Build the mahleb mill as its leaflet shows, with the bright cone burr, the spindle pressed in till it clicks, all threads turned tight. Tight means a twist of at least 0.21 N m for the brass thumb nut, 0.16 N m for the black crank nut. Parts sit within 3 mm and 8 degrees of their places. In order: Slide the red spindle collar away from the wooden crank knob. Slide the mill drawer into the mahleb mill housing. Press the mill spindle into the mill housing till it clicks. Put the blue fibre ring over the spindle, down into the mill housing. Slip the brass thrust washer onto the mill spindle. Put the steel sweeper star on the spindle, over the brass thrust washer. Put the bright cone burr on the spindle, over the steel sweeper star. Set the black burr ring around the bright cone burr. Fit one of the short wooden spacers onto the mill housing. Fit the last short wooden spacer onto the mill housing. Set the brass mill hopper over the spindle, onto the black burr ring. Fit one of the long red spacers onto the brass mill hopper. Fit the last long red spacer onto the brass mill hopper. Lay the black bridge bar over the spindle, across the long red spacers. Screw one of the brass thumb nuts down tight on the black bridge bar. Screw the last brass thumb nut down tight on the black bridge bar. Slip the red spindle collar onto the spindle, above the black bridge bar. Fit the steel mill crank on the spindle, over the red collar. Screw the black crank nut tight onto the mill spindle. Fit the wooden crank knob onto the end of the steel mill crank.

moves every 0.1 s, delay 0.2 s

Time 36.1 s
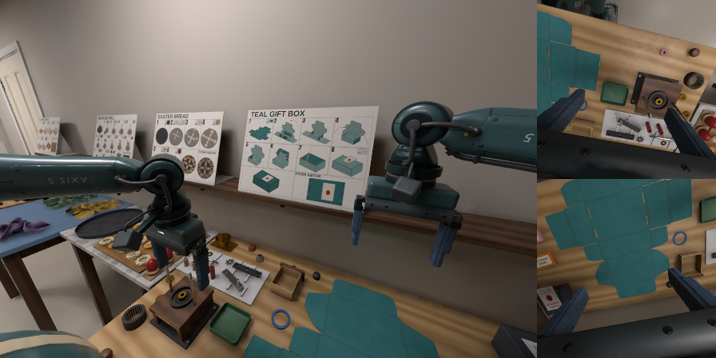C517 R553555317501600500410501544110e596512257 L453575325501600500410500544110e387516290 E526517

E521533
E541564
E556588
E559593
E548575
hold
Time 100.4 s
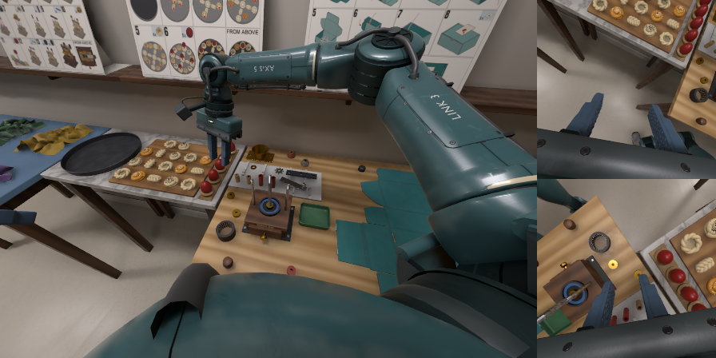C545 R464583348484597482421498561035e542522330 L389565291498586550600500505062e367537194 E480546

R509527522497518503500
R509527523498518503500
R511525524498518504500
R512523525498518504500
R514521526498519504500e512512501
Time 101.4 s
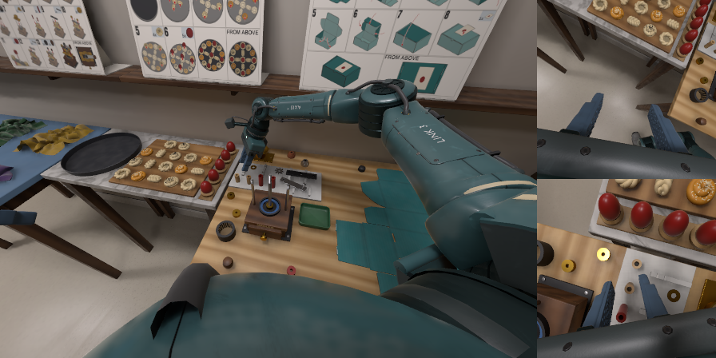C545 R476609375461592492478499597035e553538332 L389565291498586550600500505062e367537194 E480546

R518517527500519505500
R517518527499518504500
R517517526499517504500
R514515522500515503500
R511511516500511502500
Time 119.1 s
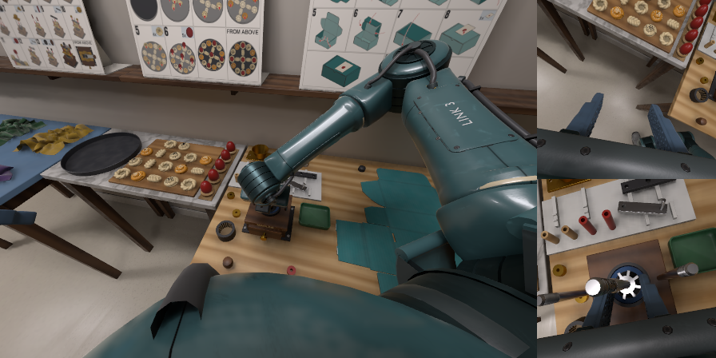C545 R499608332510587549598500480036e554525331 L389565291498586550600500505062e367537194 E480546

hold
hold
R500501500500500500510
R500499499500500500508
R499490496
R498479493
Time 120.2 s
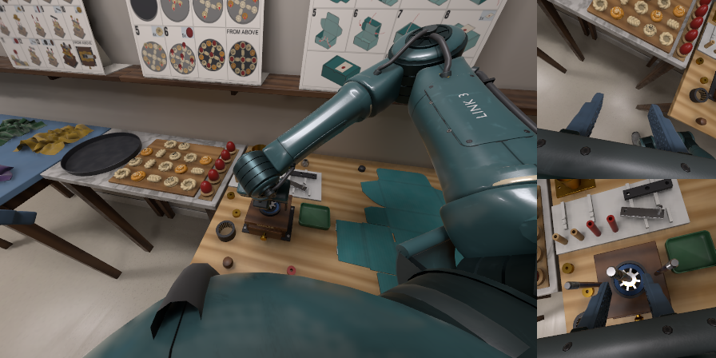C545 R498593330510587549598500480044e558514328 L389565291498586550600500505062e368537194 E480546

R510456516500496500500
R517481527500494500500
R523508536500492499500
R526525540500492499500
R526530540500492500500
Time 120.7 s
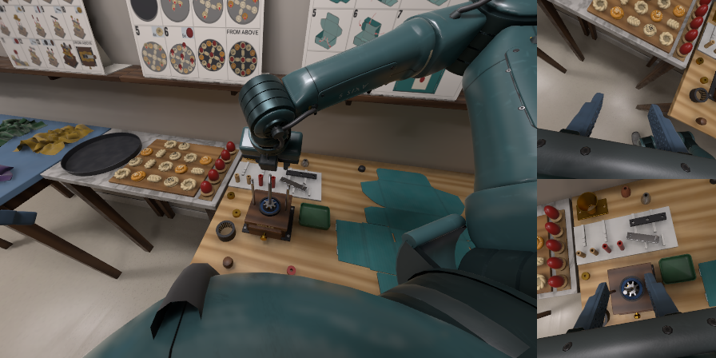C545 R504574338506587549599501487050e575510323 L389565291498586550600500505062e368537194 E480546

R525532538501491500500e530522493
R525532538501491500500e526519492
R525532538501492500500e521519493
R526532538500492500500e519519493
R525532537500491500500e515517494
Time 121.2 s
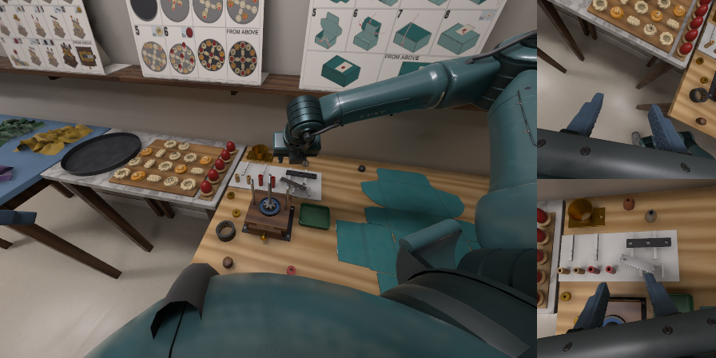C545 R517590359499587549600500503050e590522319 L389565291498586550600500505062e368537194 E480546

R525532537501491500500e510515496
R525532538501492500500e509519497
R525531538500492500500e506523499
R525528538500492500500e501516501
R525522538501492501500
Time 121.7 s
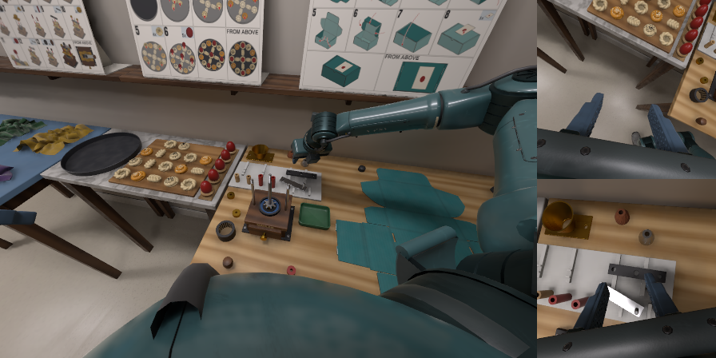C545 R530607380491587549598500518050e595532317 L389565291498586550600500505062e368537194 E480546

R520514532501493501500
R515509523501495500500
R507504513
hold
hold
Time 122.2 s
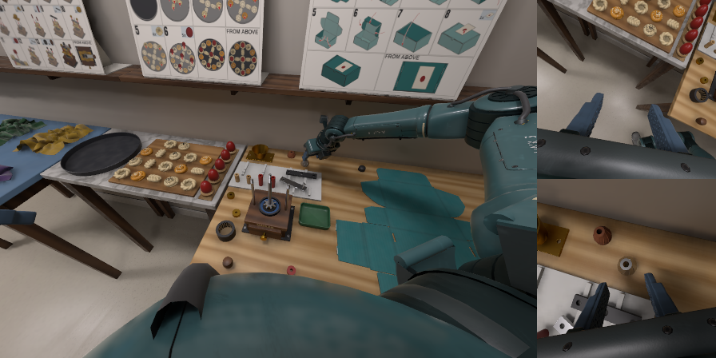C545 R541615396485587548596500530050e594536318 L389565291498586550600500505062e367537194 E480546

hold
R497508504
R494516509499500500500
R493521511
R494520511
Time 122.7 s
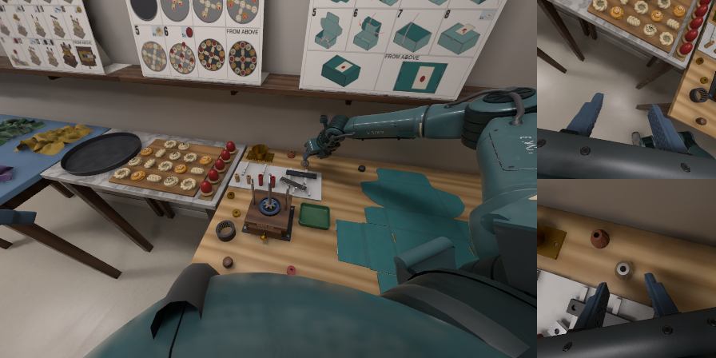C545 R540618397485587548596500530050e591537320 L389565291498586550600500505062e367537194 E480546

R495519510
R496517509
R498514507
R499511506
R499506504
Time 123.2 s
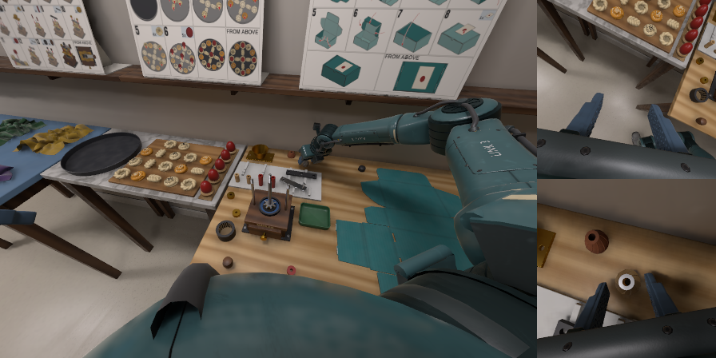C545 R537628403485587547595500530050e583543324 L389565291498586550600500505062e367537194 E480546

hold
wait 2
R500500500500500500460
R500500500500500500460
R500500500499500500460
R500500500499500500460
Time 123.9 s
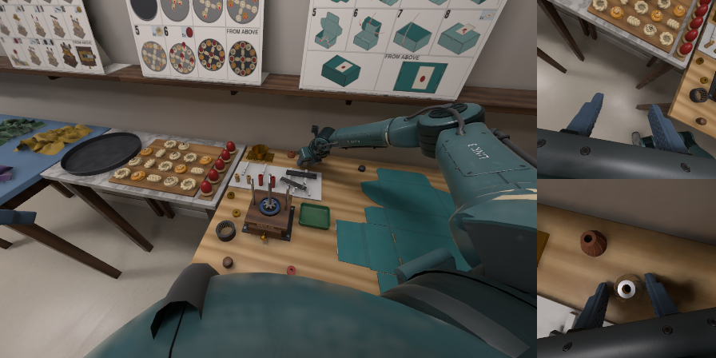C545 R537630404485587547596500530044e582544325 L389565291498586550600500505062e367537194 E480546

R500501500500500500500
hold
hold
hold
R499489499
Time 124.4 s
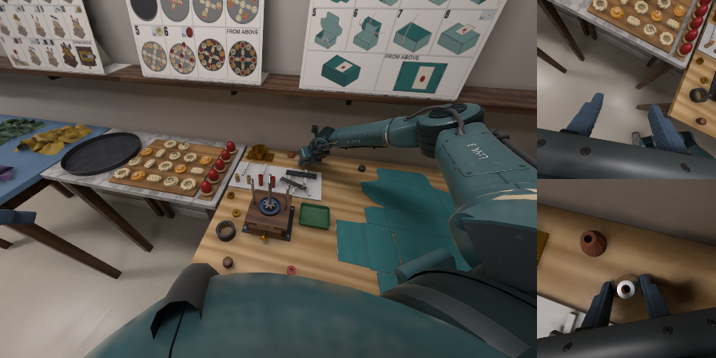C545 R537630404485587547595500530038e582544325 L389565291498586550600500505062e367537194 E480546

R498477496499501500500
R491470484500504500500
R483470469500507500500e513476493
R479469462500508500500e512477493
R479468460500508500500e509480494
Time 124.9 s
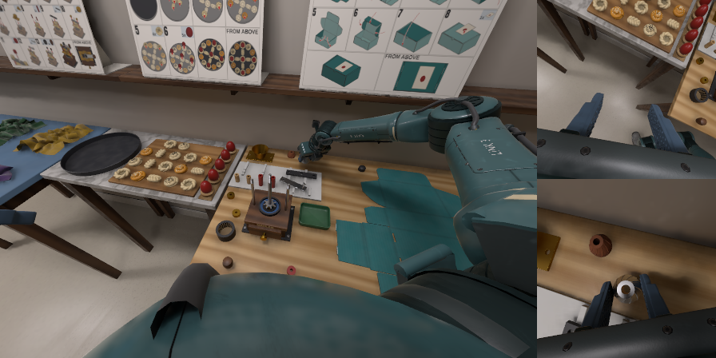C545 R534621399487587547597500526038e587537323 L389565291498586550600500505062e367537194 E480546

R480468460500508500500
R479467461500508500500
R479466461500508500500
R479466461500508500500
R479466461500508500500
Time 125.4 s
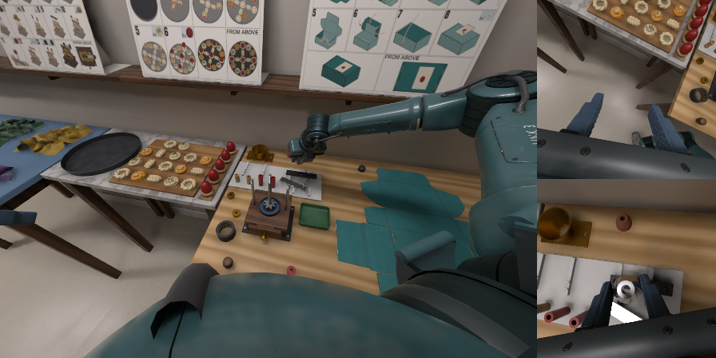C545 R524604378494587549599500511038e590528320 L389565291498586550600500505062e367537194 E480546

R479465461499508500500e487480503
R479465461499508500500e483479504
R479465461500508500500e481478504
R479466461500508500500e478477504
R479466460499508500500
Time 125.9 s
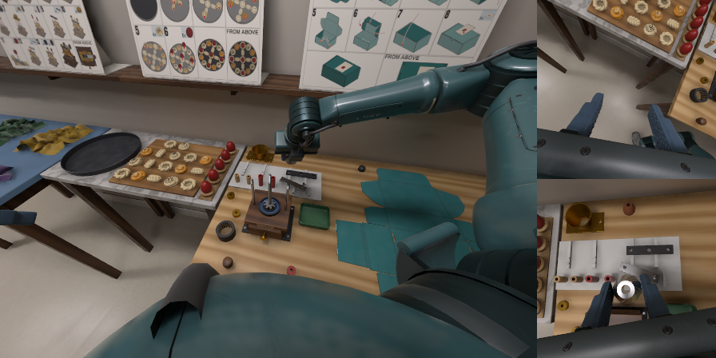C545 R513585357501587550600500497038e584519321 L389565291498586550600500505062e367537194 E480546

R479466460499507500500
R479469460500507499500
R479482461500507499500
R480498462499505500500
R485512472499503500500e471496505
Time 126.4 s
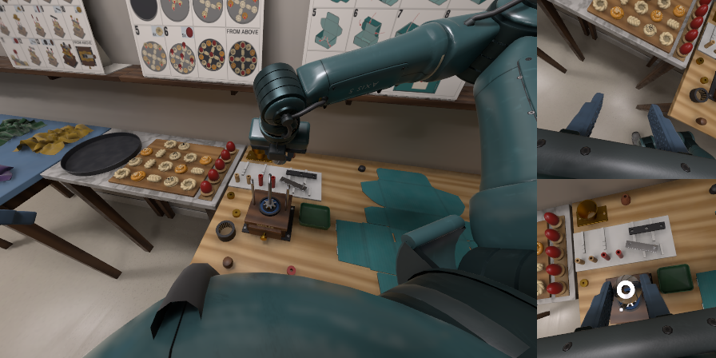C545 R503569336509586550599500483038e569507323 L389565291498586550600500505062e367537194 E480546

R491518483e479500504
R496513492
hold
hold
hold
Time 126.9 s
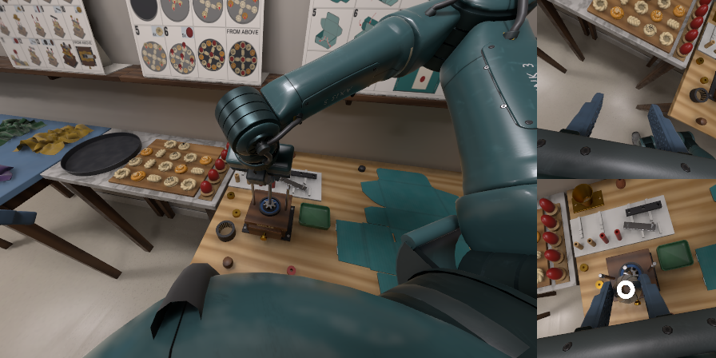C545 R497574325511587549598500479038e559506324 L389565291498586550600500505062e368537194 E480546

R502501508
R503503515
R504505518
R504505517
R503506511
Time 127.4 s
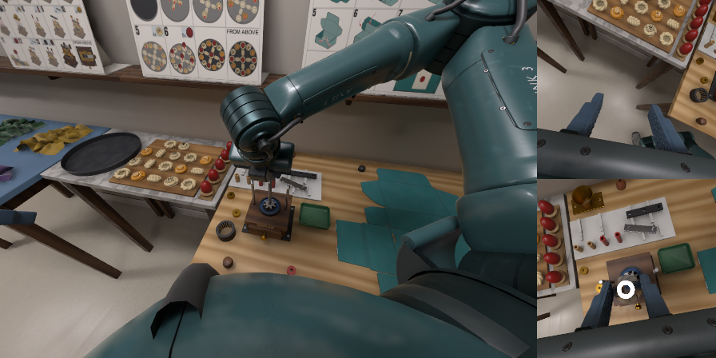C545 R498575330511587548598500479038e562508325 L389565291498586550600500505062e367537194 E480546

R501508505
R500509501
R500509500
R500506499
hold
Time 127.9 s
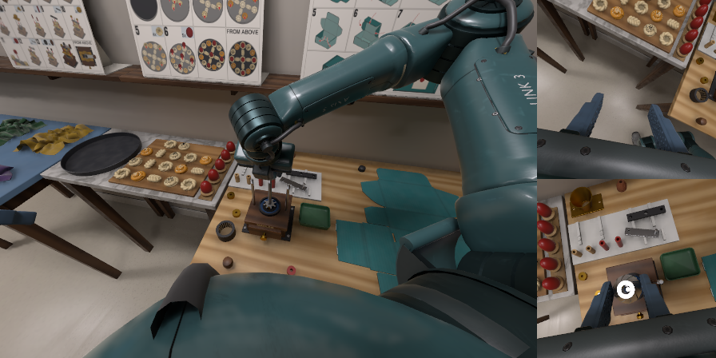C545 R499579334510587548598500479038e563511326 L389565291498586550600500505062e368537194 E480546

hold
hold
R500509500
R500519500
R500527500
R500530500e491512505
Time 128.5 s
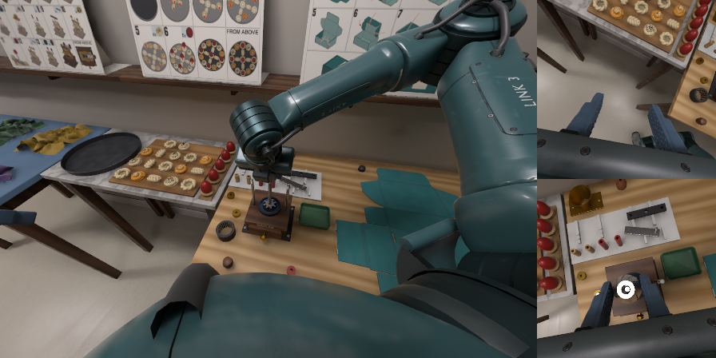C545 R499583334510587548598500479038e562513327 L389565291498586550600500505062e367537194 E480546

R500531500
R500530500
R500531500
R500529499
R500523499
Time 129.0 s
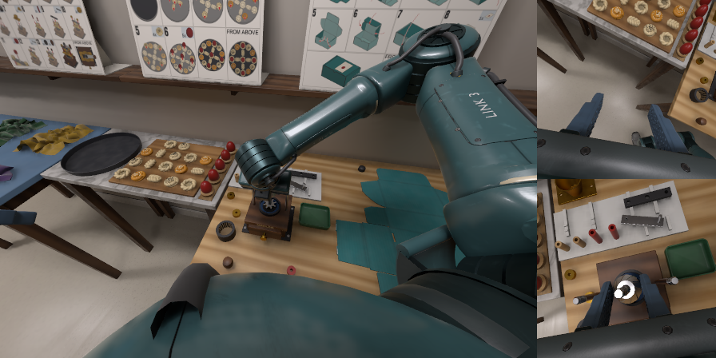C545 R499599334510587548598500479038e558522330 L389565291498586550600500505062e367537194 E480546

R501516499
R500508500
R500502500
hold
hold
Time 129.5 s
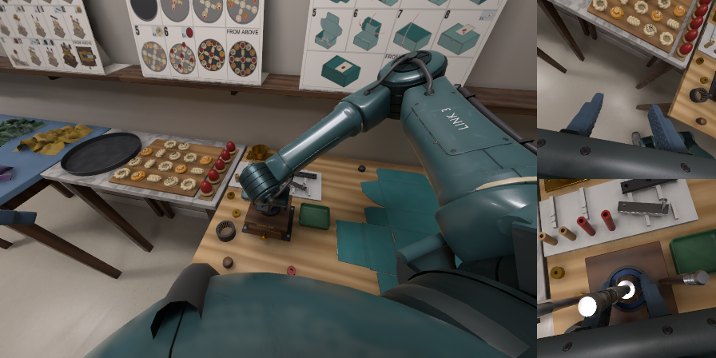C545 R499608334510587549598500479038e556527331 L389565291498586550600500505062e367537194 E480546

R500500500500500500510 L508506503501503500507
R499498500500500500506 L518513506502506500500
R499490496 L528521510502510500500
R498479493e502485498 L534526512503512499500
R498466495e504476495 L538529513504513499500
R499456498 L539530513504514499500
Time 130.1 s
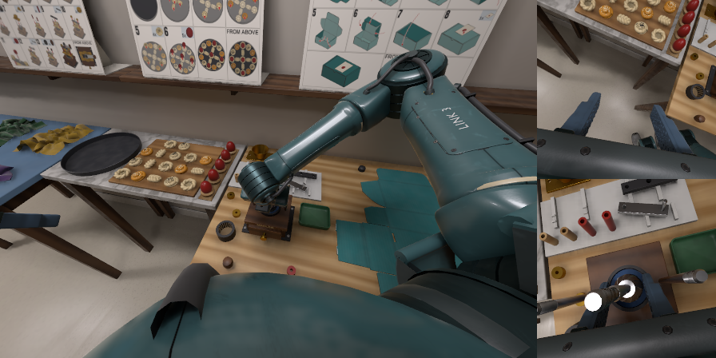C545 R499605332510587549598500479044e556524330 L398571294503585552600500494069e366543199 E480546

R500449500 L539530513503514499500
R502447501500499500500 L540529513503514499500
R507451503500495500500 L540529513504514499500
R515460506500490500500 L539529513504513499500
R524474509500486500500e549494483 L539529513504513498500
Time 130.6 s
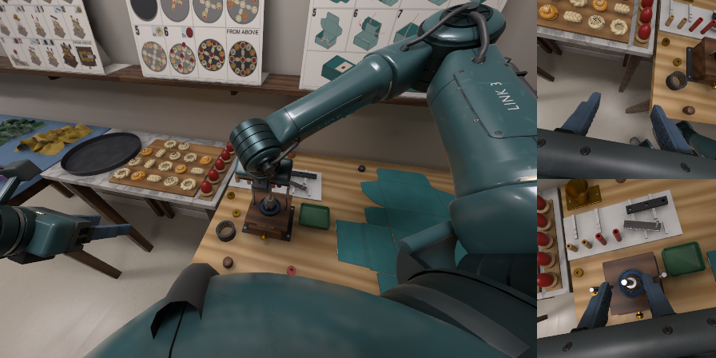C545 R499580332509587549598500481044e565510325 L419588301518582555595499469069e368561212 E480546

R532486511500483500500e557506480 L539529513503514498500
R535493512500481500500e561516476 L539530513503514498500
R535494512501481500500e560521471 L539529513503513498500
R535494512501481500500e556525466 L538528512503513498500
R535494512500481500500 L534526510503512498500
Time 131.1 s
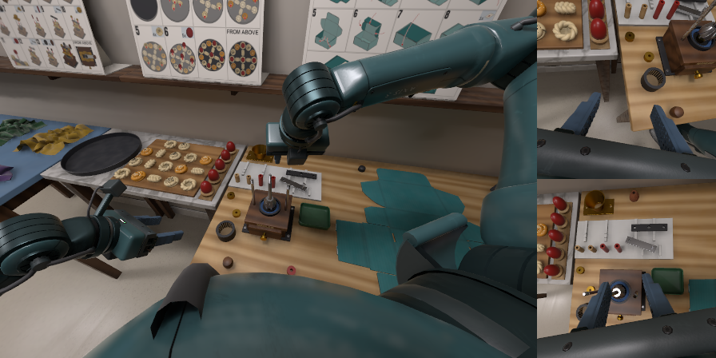C545 R514570337495587549599500510044e594515313 L440604308535577553584499446069e376578223 E480546

R536495511500481500500 L526520508502509499500
R536495511501481500500 L518514506502506499500
R535495511501481499500 L509507503
R533496510500482499500
R526497508500486499500 L500500500
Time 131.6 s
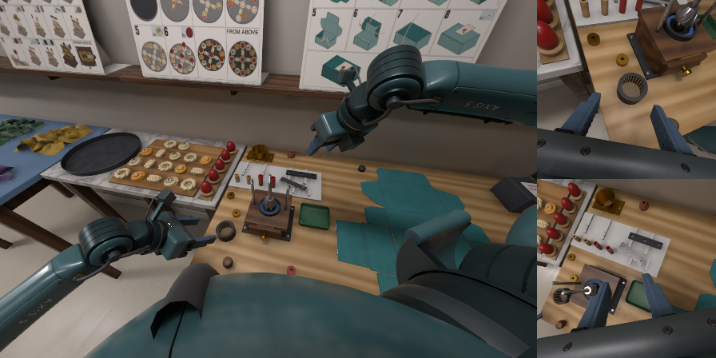C545 R533566343477586545590501544044e617531293 L455615313545574549574500432069e382586229 E480546

R518498506500490500500
R509499503
hold
hold
R500500500
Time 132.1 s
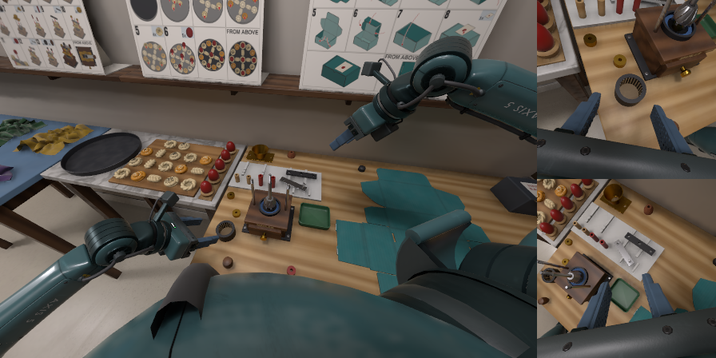C545 R543565346469586540580501560044e621537285 L455615313545574549574500432069e382586229 E480546

L501501500
L506507503500501500500
L511513507
L514517510
L514518510
L512517510
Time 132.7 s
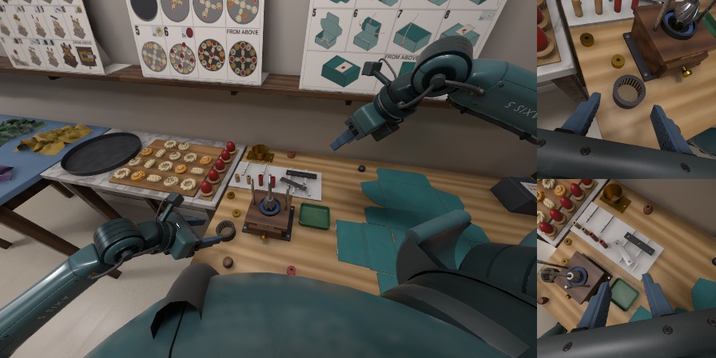C545 R543565346470587540580501560044e621536285 L458619315546574549573500432069e386589231 E480546

L510515509e509506509
L508512508
L506509506
L503505503
L501502501
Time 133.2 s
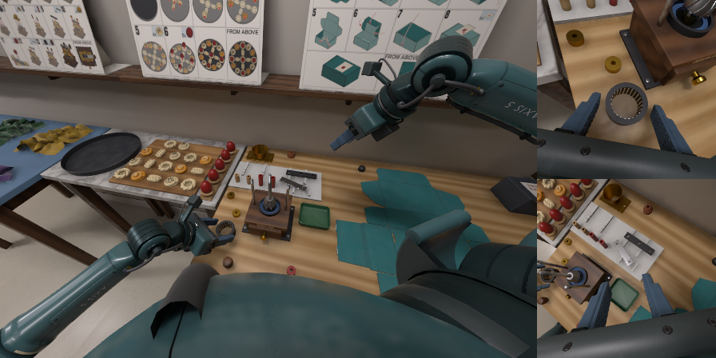C545 R543565346470587540580501560044e621536285 L464627320546574549573500432069e391593236 E480546

hold
hold
L500500500500500500460
L500500499500501500460
L500501499500501500460
L500501500500500500460
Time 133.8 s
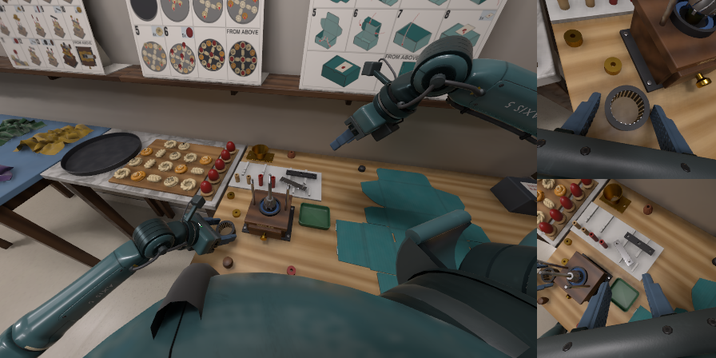C545 R543565346470587540580501560044e621536285 L465628320546574549573500431061e391593236 E480546

L500501500500500500490
L500501500500500500490
L500501500500500500490
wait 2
L497491497
L495479493
L498463495500496500500
L504453497500491500500
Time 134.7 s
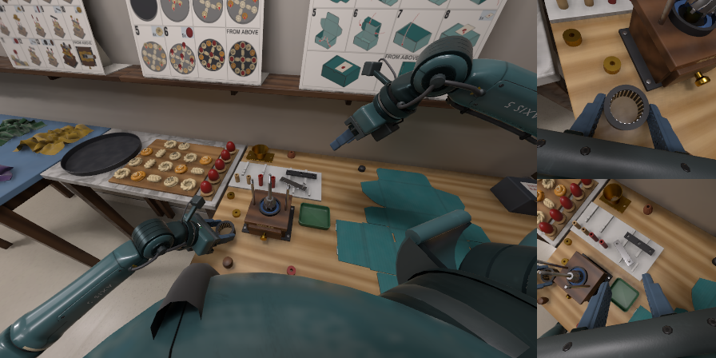C545 R543565346470587540580501560044e621536285 L464626319546575548572500431057e389592235 E480546

L514449500500488500500
L523451502500486500500
L529453503501486500500
L531455503501486500500
L532456502500486500500
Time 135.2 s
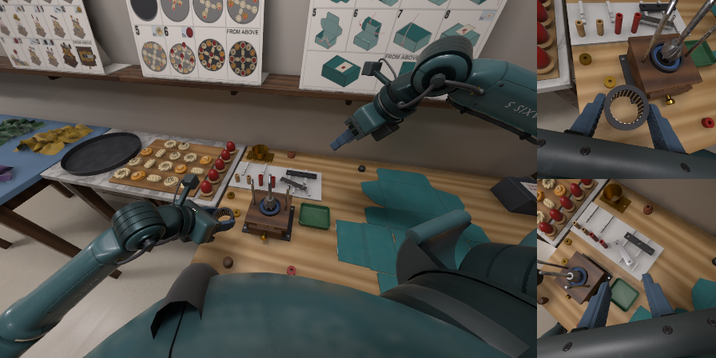C545 R543565346470587540580501560044e621536285 L470602318536575556584500446057e397592249 E480546

L533456502500486499500e537476555
L533458502500487499500e529458556
L530461501500488500500e526450551
L524469501500490500500e523456538
L517478501500493500500e517466525
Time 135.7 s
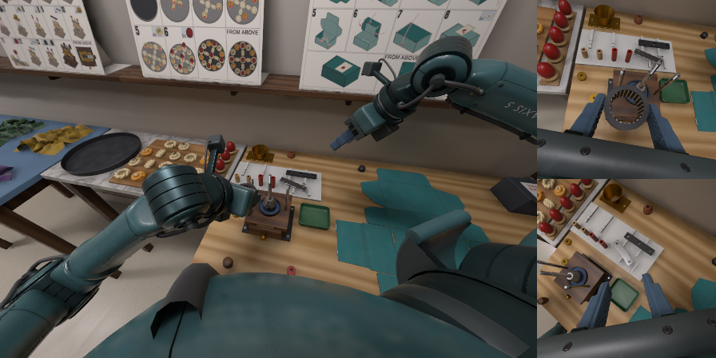C545 R543565346470587540580501560044e621537285 L487579320521575563595500469057e416577277 E480546

L508489500e508481512
hold
L500499500
hold
L501500502
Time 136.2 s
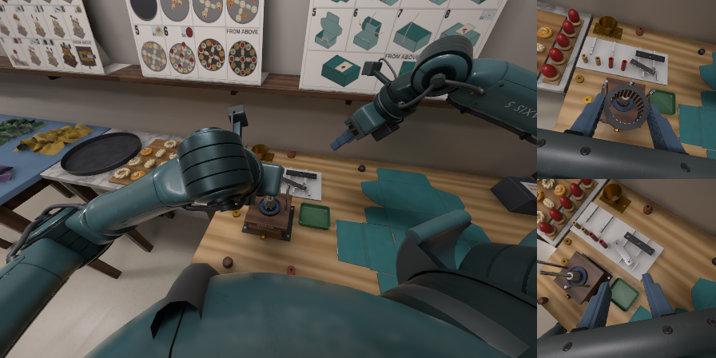C545 R543565346470587540580501560044e621536285 L493571320515575565597500477057e420567284 E480546

L504501510e499493502
L508502518501500499500e498484505
L510502525e497477507
L510505526501500500500e499483506
L508513521e502496502
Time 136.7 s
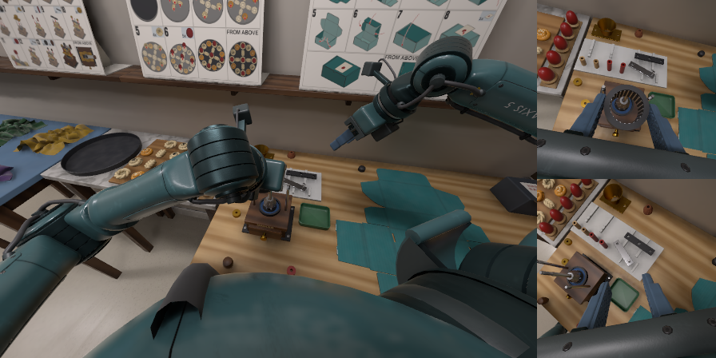C545 R543565346470587540580501560044e621536285 L496572325515574565597500477057e419562286 E480546

L506523513501500499500e501510497
L503531506e498515494
L500535502
L500537500
L500537500
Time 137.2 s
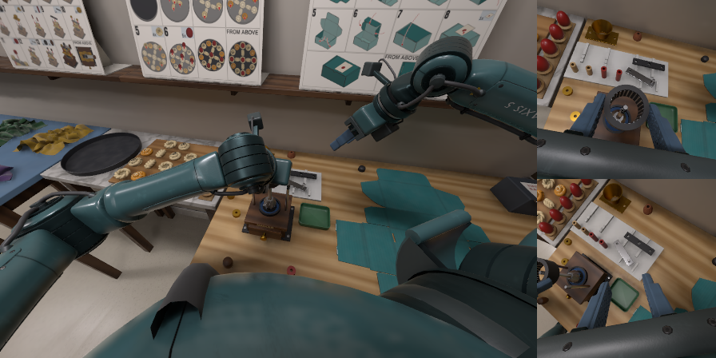C545 R543565346470587540580501560044e621537285 L499583333515573566597500478057e419566285 E480546

L500536500
L500534499
L501527499
L500518500
L500508500
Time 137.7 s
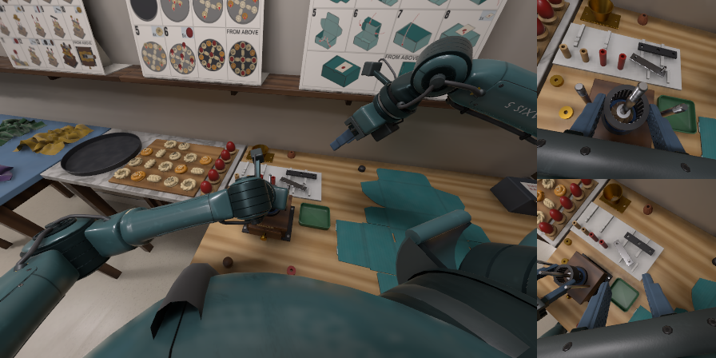C545 R543565346470587540580501560044e621537285 L499602333515573566597500478057e418574280 E480546

L500502499
hold
hold
L499502499
L499505499
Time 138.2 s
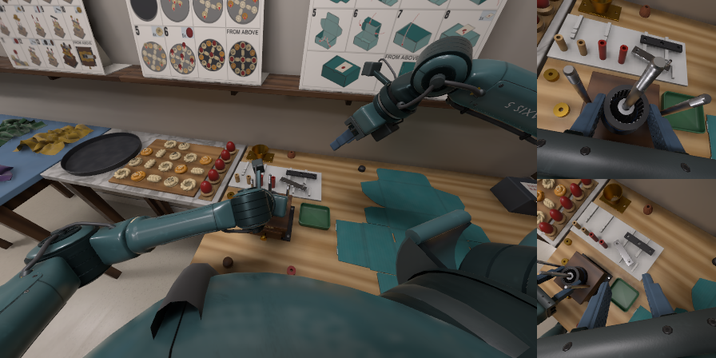C545 R543565346470587540580501560044e621536285 L499606333515573566597500478057e418576279 E480546

L499506499
L500505500
hold
hold
hold
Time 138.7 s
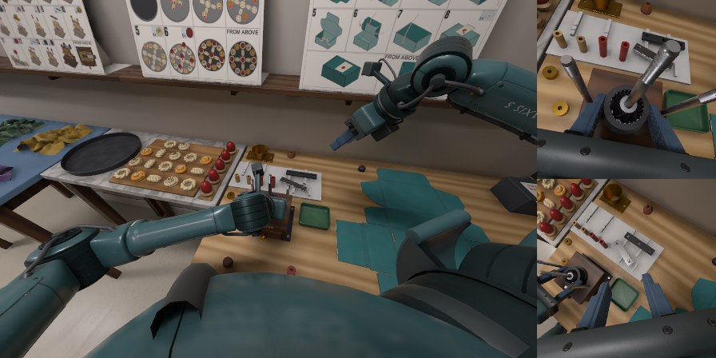C545 R543565346470587540580501560044e621536285 L499609333515573566597500478057e417577278 E480546

L500500500500500500510
L499499499500500500506
L498492495
L497483491
L498472492
L499462496
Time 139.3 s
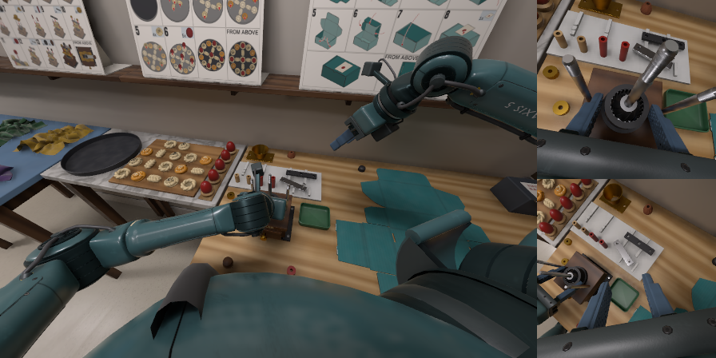C545 R543565346470587540580501560044e621537285 L498606332515573566597500478063e417576279 E480546

L500455499
L500451501500500500465
L498450503
L494453507499501501500
L485466518497503501500
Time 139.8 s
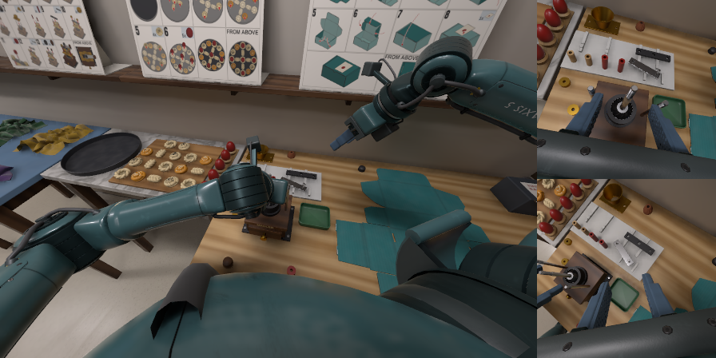C545 R543565346470587540580501560044e621537285 L498584331516573566597499477057e418565284 E480546

L477482528496505501500
L474505531495506501500
L475524529496506502500
L476534528496505502500
L477536528496505501500
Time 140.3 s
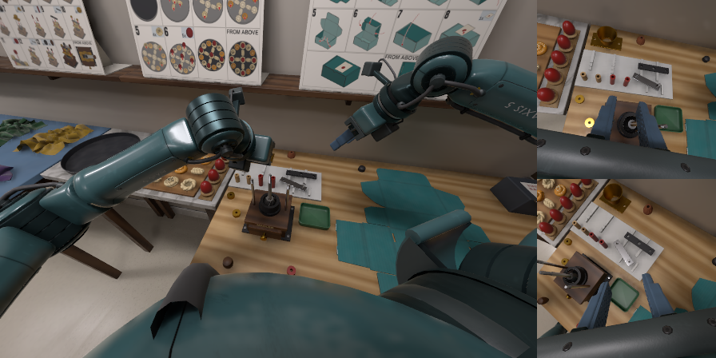C545 R543565346470587540580501560044e621537285 L488575342519578560595500470028e411560283 E480546

L476535528496505501500
L476535527496505502500
L476534527497505502500
L477535527497505501500
L477533527496504501500
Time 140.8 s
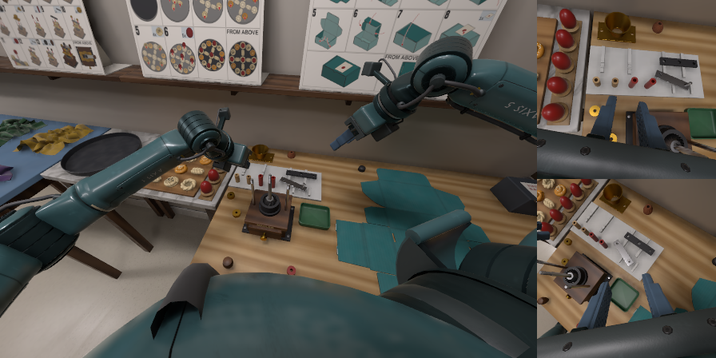C545 R543565346470587540580501560044e621537285 L475594357522583551592500461028e408565280 E480546

L478530525497504502500
L483523520498504502500
L488517514498503501500
L495508507
hold
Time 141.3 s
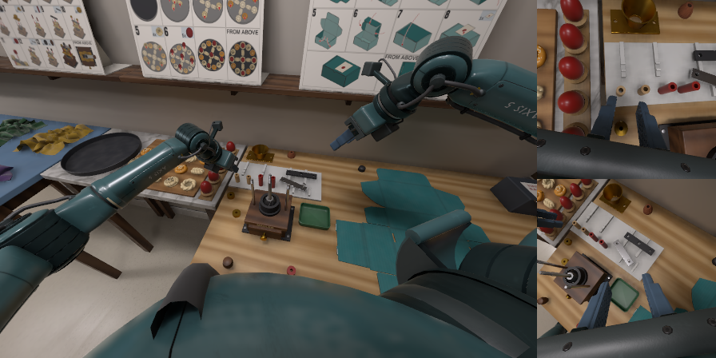C545 R543565346470587540580501560044e621536285 L464610369523587544589500454028e412566281 E480546

hold
L499500500
L500501501
L502508503
L504515505
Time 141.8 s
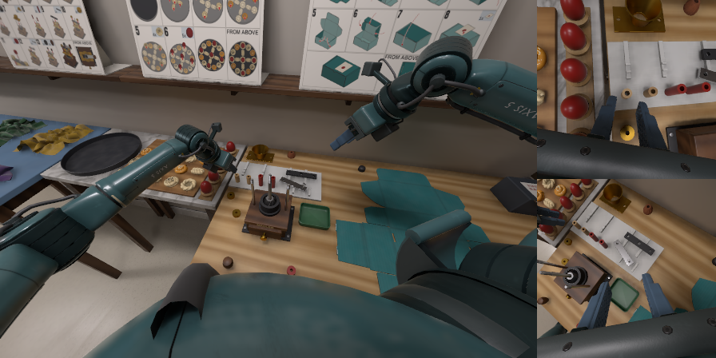C545 R543565346470587540580501560044e621536285 L463611370524587544588500453028e412566281 E480546

L504520506501499501500
L505520507
L505518508
L504515508
L503513507
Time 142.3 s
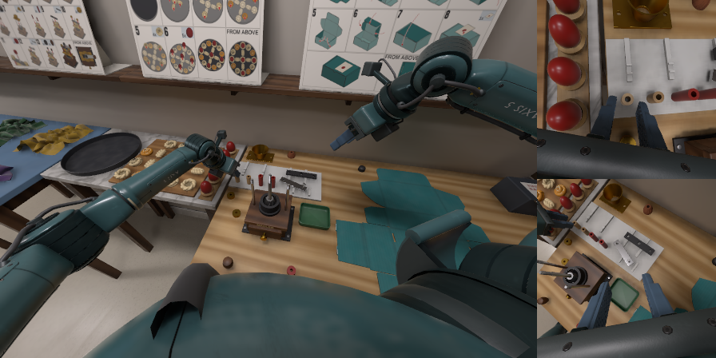C545 R543565346470587540580501560044e621537285 L466620374522587545589501454028e418569283 E480546

L502510505
L502506503
hold
hold
hold
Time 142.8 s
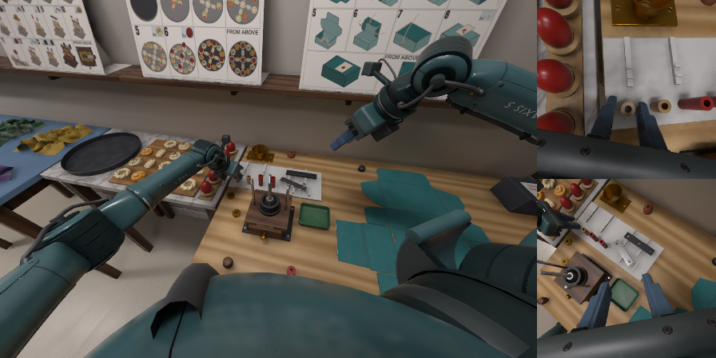C545 R543565346470587540580501560044e621537285 L467625376522587544589501454028e422570284 E480546

L499500500500500500472
hold
L499500501
L499500501500499501500
hold
hold
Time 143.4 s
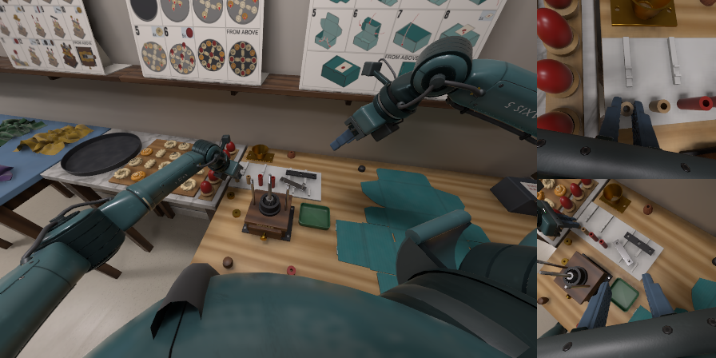C545 R543565346470587540580501560044e621537285 L467625376523587544589501454016e422570284 E480546

hold
hold
L499490500
L499480499
L503476492500504500500
L508478483500509500500
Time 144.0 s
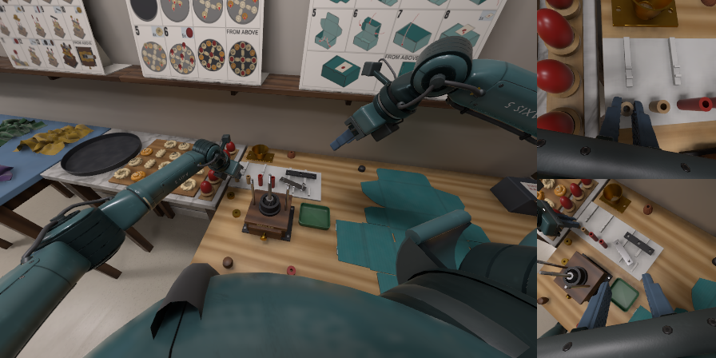C545 R543565346470587540580501560044e621536285 L466622376521587545589502455016e421568284 E480546

L510477477500514500500
L510475473499517500500
L510473472499518500500
L509471473499518500500
L509470473499519500500
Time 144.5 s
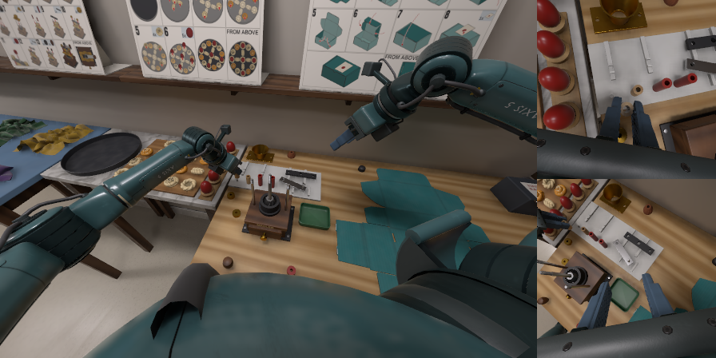C545 R543565346470587540580501560044e621537285 L470609366530587539577502437016e411566281 E480546

L509471473499519499500
L509471473499519499500
L508471474500519500500
L508471473500519500500
L508471473499519500500
